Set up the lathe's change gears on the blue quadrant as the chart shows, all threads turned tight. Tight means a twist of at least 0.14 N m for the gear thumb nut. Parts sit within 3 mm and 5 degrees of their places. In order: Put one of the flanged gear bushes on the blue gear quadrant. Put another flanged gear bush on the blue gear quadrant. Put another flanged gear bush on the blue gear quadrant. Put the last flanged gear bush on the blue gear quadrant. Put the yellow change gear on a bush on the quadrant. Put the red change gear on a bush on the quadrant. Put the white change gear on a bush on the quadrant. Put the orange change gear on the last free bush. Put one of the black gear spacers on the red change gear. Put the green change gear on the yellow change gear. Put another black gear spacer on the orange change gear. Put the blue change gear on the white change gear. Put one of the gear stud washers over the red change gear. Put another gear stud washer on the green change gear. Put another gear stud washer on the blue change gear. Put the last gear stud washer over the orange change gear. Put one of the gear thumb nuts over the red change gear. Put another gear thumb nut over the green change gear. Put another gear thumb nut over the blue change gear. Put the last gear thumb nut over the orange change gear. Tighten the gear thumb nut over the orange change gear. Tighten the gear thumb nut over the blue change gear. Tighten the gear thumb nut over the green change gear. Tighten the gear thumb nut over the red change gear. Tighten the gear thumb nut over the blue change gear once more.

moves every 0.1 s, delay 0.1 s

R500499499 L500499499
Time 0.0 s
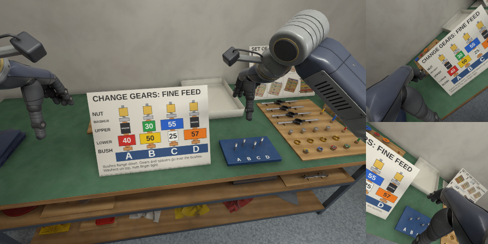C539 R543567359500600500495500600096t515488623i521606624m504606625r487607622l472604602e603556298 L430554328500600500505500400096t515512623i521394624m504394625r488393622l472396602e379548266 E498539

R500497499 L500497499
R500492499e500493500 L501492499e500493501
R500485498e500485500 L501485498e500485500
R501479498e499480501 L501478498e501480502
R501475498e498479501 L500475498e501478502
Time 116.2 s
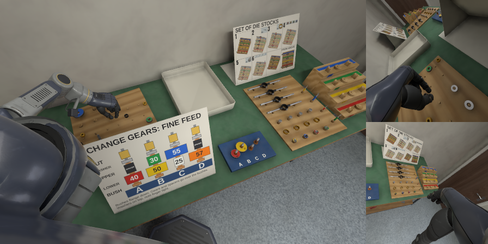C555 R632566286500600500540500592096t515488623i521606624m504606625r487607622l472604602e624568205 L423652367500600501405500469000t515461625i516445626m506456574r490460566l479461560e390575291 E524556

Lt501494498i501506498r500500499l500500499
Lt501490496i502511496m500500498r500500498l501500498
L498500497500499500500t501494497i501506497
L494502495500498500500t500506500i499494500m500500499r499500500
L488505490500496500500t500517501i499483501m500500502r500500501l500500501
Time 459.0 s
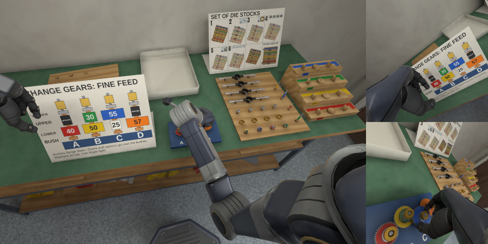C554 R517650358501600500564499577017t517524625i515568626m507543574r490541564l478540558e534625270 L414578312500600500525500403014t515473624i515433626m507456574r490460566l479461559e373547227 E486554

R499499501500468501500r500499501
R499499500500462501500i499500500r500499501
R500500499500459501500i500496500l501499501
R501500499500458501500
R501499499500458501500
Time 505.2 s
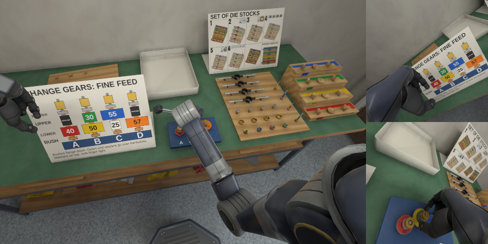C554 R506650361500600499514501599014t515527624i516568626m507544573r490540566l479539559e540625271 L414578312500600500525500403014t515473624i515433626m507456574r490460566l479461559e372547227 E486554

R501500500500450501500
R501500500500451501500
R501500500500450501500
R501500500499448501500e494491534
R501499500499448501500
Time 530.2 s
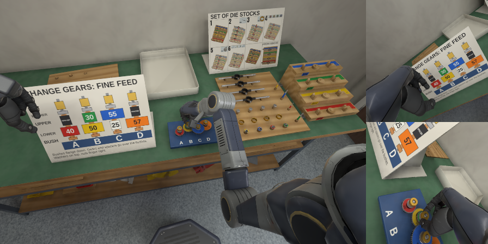C554 R506650361500600500425500566005t515532624i516560626m506544568r490540560l479540554e540625275 L414578312500600500525500403014t515473624i515433626m507456574r490460566l479461559e372547227 E486554

R502499499500513500500
R502499499500516500500m500500497l500501498
R502499499500516500500t506530487m500500497r499501499l500501498
R502499499500516500500
R502499499500517499500
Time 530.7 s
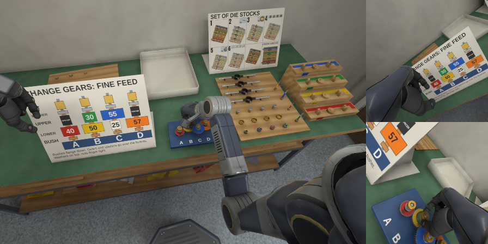C554 R506650361500600500443500582005t512532624i516560626m506544564r490541557l478542551e541626271 L414578312500600500525500403014t515473624i515433626m507456574r490460566l479461559e373547227 E486554

R501499499500517499500t509530487m500501499r500501499
R502499499500517500500
R502499498500516500500
R502499499500516500500t512530487i506467483r500501499
R502499499500517500500
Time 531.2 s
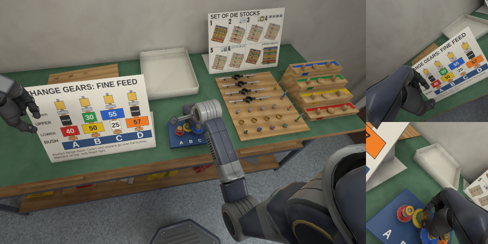C554 R506650361500600500470500595005t510532623i517559626m506545563r490542556l478542551e541626268 L414578312500600500525500403014t515473624i515433626m507456574r490460566l479461559e373547227 E486554

R502499499500517500500
R503499499500516499500t514530487
R503499499500516499500
R503499499500511500500t516530487i506468484
hold
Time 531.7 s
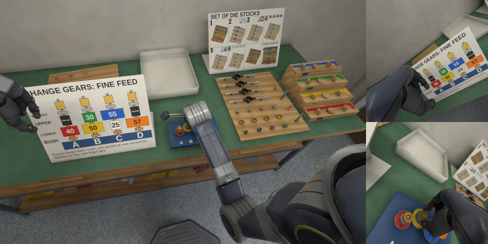C554 R507650361500600501499499600005t511532623i516558626m506545562r490543556l478542551e540626268 L414578312500600500525500403014t515473624i515433626m507456574r490460566l479461559e372547227 E486554

R499499498t514531486
hold
R498499500500500500500t508529487i506473486 B500500500
Rt503523489i506473485
Rt502520491i505476487
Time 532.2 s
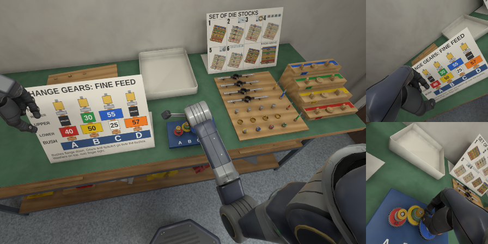C554 R508651361501600500502500600000t516542621i517548623m506545562r490543556l478542551e539626268 L414578312499600500525500403014t515473624i515433626m507456574r490460566l479461559e371547227 E486554

hold
Rt505521490i506474485
R494499498i506472484
Rt506520490
Rt506518491i506475486m500500501r500500501
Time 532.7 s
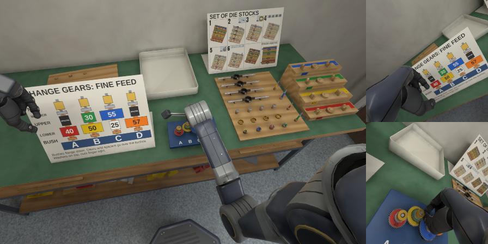C554 R509650362501600500502500600000t512544620i517550624m506545562r490543556l478542551e539626268 L414578312499600500525500403014t515473624i515433626m507456574r490460566l479461559e372547227 E486554

Rt504506497i503489494m500500503r500500503l500499501
Rt503489502i500510501m500497506r500499504l501498506
Rt502481503i499520502m500498509r500499506
Ri496521502m500499508r500499504
Rt501488502m500501505l500500502
Rt500496501i499503500r500500502l500500502
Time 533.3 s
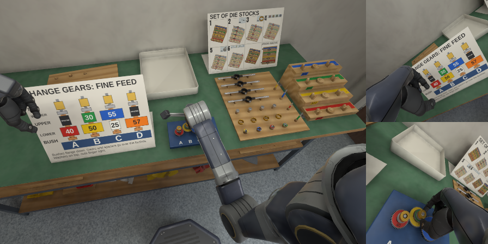C554 R508650361500600500501500600012t514528623i517567626m506543572r490542562l479540557e539626268 L414578312500600500525500403014t515473624i515433626m507456574r490460566l479461559e372547227 E486554

Rt500500501i499498499
R501499499500494501500t500502500r500500502
R497499499500481501500l500499501
R495499499500469500500i500499500r500499501
R497499499500461500500r500499501
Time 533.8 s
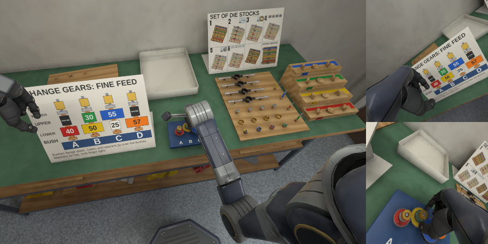C554 R507650361500600500488500599016t514525624i515569625m506543574r490542565l478540559e540626268 L414578312500600500525500403014t515473624i515433626m507456574r490460566l479461559e372547227 E486554

R500499499500458501500t500501500
R502499499500461501500r500499501
R502499499500470501500
R501499499500484501500
hold
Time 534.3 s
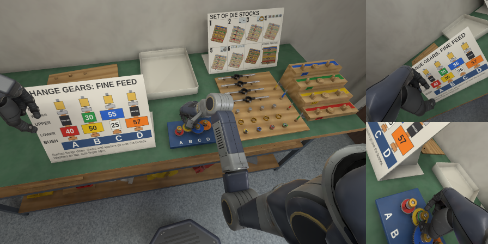C554 R506650361500600500428500569015t515526624i515569626m506543574r490540566l478539559e540625274 L414578312500600500525500403014t515473624i515433626m507456574r490460566l479461559e372547227 E486554

hold
Ri500498500
Rt501503500i500496500
Ri500495500
Rt500503500i500495500
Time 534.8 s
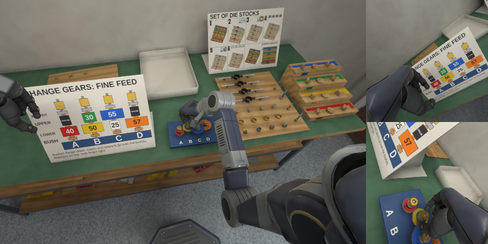C554 R506650361500600500425500566013t515527624i515567626m506543574r490540566l478539559e540625275 L414578312500600500525500403014t515473624i515433626m507456574r490460566l479461559e372547227 E486554

Rt500503500i500495500
Ri501495500
Rt500503501i500499500
Rt500502500i500495499
Rt501514496i502483494m500500498r500501498l501500499
Rt502525490i505471487m500500497r500500497l501501497
Rt504529487i507467484m500500497r500500497
Rt503529487i506468484m500500497r500500497l501500497
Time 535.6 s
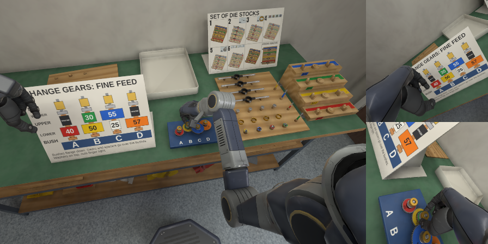C554 R506650361500600500425500566005t515532624i516561626m506544572r490540564l479540557e540625275 L414578312500600500525500403014t515473624i515433626m507456574r490460566l479461559e372547227 E486554

Rt503530487i506467484m500500497r500500497l500500498
Rm500500497r500500497l500500498
Rm500500497r500500497l500500498
R501500499500506499500
R501500499500512499500m500500497r500501497l500501498
